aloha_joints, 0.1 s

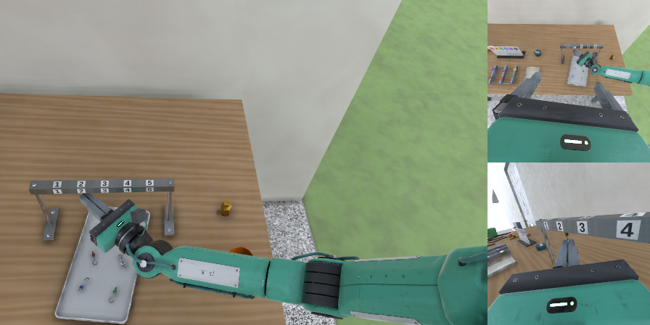R joints 21 11 -27 59 -112 -31 -47, 775 -241 119, 99 -10 9, -10 -100 0, 1. L joints 47 34 -34 125 -121 80 2, 565 87 459, 49 -60 -63, -83 -54 -14, 110. Torso joints 836. Camera 327 65 902, 21 -61 -77, -85 -50 16
[0.813, 0.600, -0.594, 2.176, -2.106, 1.398, 0.028, 1.00, 0.373, 0.193, -0.476, 1.022, -1.948, -0.539, -0.815, 0.01, 0.836]

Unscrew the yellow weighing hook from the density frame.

[0.813, 0.598, -0.596, 2.173, -2.108, 1.397, 0.027, 1.00, 0.436, -0.045, -0.281, 0.845, -1.905, -0.836, -1.077, 0.00, 0.837]
